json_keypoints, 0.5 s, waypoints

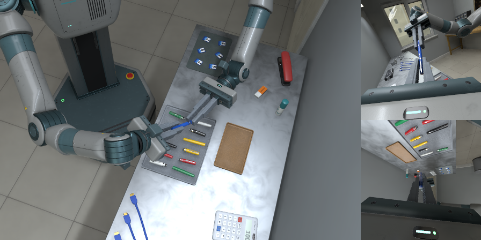R 653 108 237, -22 79 -58, -97 -22 8, 11. L 632 177 198, 41 -91 -1, -89 -40 -21, 12. Camera 1089 -159 1263, -39 25 -89, 44 90 6
{"right": {"points": [679.8, 13.9, 306.1, 668.7, 111.5, 235.5, 638.2, 104.7, 237.8]}, "left": {"points": [582.3, 286.3, 199.2, 617.5, 170.5, 194.9, 646.0, 183.4, 201.6]}}

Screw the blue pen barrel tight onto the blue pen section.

{"right": {"points": [678.8, 13.3, 305.4, 658.2, 101.6, 225.6, 648.0, 114.6, 247.2]}, "left": {"points": [582.4, 285.7, 199.3, 622.4, 172.1, 196.0, 640.4, 180.1, 200.2]}}
